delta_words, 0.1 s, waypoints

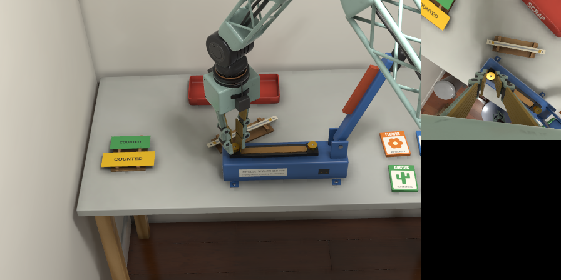R -8 1371 1301, 0 100 1, 87 0 49, 24. Base. Camera 1486, -4 72 69, 100 5 0

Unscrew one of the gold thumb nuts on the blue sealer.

R left 1 tipaway 0 close 9 B500500500
